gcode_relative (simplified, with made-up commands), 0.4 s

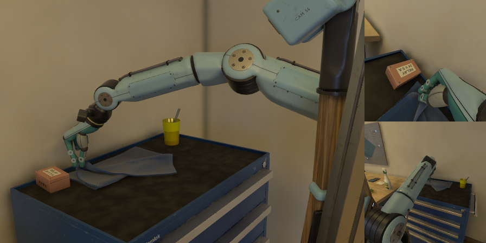R 671 683 47, 0 0 -100, 45 89 0, 0, tips 16 37 126, 25 50 126, 5 49 124, -10 43 56, -22 42 51. Camera -412 508 449, 96 -12 -26, -13 -99 -1

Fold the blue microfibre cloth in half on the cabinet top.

G91 G1 X-0.9 Y1.3 Z-1.6 A-0.1 B0.0 C1.0 S0.2
